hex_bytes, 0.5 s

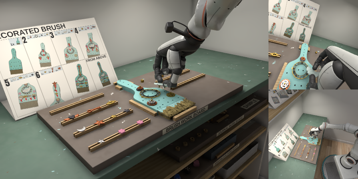R 85 339 781, -20 97 -10, -37 2 93, 8, tips 25 46 154, 25 87 158, 9 64 89, -14 61 80, -32 59 72. Base. Camera 1205, -2 41 91, 100 4 0

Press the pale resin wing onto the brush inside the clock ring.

98E81A89887A75E36BFFF800800800800800800800800800800800800800800800800800800
